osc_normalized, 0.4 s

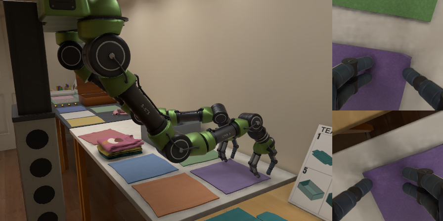R 707 -265 32, 0 0 -100, -97 24 1, 37, tips 0 -28 146, 12 27 147, -12 26 147. L 704 -56 32, -1 0 -100, 99 10 -1, 38, tips 0 28 146, 12 -27 147, -12 -27 147. Base. Camera -153 -1022 538, 47 86 -21, 88 -48 -3

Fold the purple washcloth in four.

[0.001, 0.003, -0.071, 0.000, 0.000, 0.000, 0.40, 0.000, 0.000, 0.000, 0.000, 0.000, 0.000, 0.000, 0.000, 0.000, 0.000, 0.002, -0.066, 0.000, 0.000, 0.000, 0.40, 0.000, 0.000, 0.000, 0.000, 0.000, 0.000, 0.000, 0.000, 0.000, 0.000, 0.000, 0.000]
